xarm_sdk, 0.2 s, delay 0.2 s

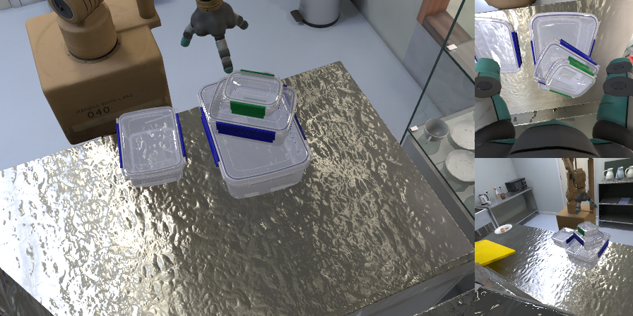R 392 282 368, 8 9 -99, 58 80 12, 133, tips 0 -87 115, 76 44 116, -75 44 115. Camera 1257 -4 1251, -51 19 -84, 38 93 -2
arm.set_servo_cartesian([392.0, 282.3, 367.5, 173.1, 0.5, 144.0])
arm.set_gripper_position(850)
arm.move_thumb(0.0, -87.1, 115.1)
arm.move_index(75.6, 43.6, 115.6)
arm.move_middle(-75.5, 43.6, 114.9)

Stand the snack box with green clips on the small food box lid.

arm.set_servo_cartesian([390.2, 280.8, 368.7, 173.2, 0.4, 144.0])
arm.move_index(75.6, 43.8, 115.5)
arm.move_middle(-75.4, 43.5, 115.0)
